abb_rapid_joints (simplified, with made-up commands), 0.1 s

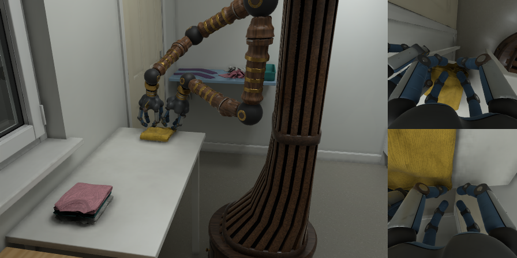R joints 28 64 -113 89 52 -76 120, 646 -92 834, 14 -17 -98, 69 -69 22, 40, tips 0 -31 180, 28 0 179, 0 28 179, -29 0 179. L joints -18 -2 -21 106 -8 -80 85, 530 -85 842, 39 -16 -91, -66 -74 -15, 38, tips 0 29 178, 29 0 179, 0 -29 179, -29 0 180. Torso joints 508. Base. Camera 82 1592 1521, 17 -91 -38, -98 -18 -1
T_ROB_R: MoveAbsJ [27.9,64.1,-112.6,88.9,51.6,-76.2,119.6], v10, fine, tool0;
T_ROB_R: g_MoveTo 39.9;
T_ROB_R: Set_thumb [0.0,-31.0,180.1];
T_ROB_R: Set_index [28.4,0.0,178.6];
T_ROB_R: Set_middle [0.1,28.5,178.9];
T_ROB_R: Set_ring [-28.7,0.0,178.9];
T_ROB_L: MoveAbsJ [-18.4,-2.0,-20.8,106.2,-7.9,-80.1,85.1], v10, fine, tool0;
T_ROB_L: g_MoveTo 37.8;
T_ROB_L: Set_thumb [0.0,28.6,178.4];
T_ROB_L: Set_index [28.7,0.2,178.7];
T_ROB_L: Set_middle [0.1,-28.8,179.0];
T_ROB_L: Set_ring [-29.4,0.4,179.8];
Set_torso [508.5];
Set_base [0.0,0.0,0.0];

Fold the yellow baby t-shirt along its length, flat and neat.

T_ROB_R: MoveAbsJ [29.4,65.2,-112.2,91.1,52.4,-75.8,119.6], v100, fine, tool0;
T_ROB_R: g_MoveTo 40.8;
T_ROB_R: Set_thumb [0.0,-32.1,180.9];
T_ROB_R: Set_index [29.2,-0.2,178.9];
T_ROB_R: Set_middle [0.1,28.7,179.2];
T_ROB_R: Set_ring [-28.4,0.0,179.2];
T_ROB_L: MoveAbsJ [-18.5,-1.8,-20.8,108.5,-7.8,-82.6,84.9], v150, fine, tool0;
T_ROB_L: g_MoveTo 38.0;
T_ROB_L: Set_thumb [0.0,28.7,178.4];
T_ROB_L: Set_index [28.8,0.2,178.7];
T_ROB_L: Set_middle [0.1,-29.1,179.1];
T_ROB_L: Set_ring [-30.2,0.6,180.1];
Set_base [0.0,-0.2,0.0];
